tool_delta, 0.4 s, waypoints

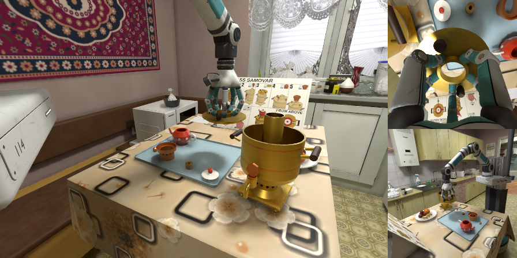R 107 176 651, 0 100 0, 14 0 99, 56, tips 0 -35 146, 34 -11 146, 22 30 146, -21 30 146, -34 -11 146. Base. Camera 1135, -1 35 94, 100 3 0

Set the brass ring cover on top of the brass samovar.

R468459440500500450485t500521491i473510487m483475486r516474486l527510487 B500500500
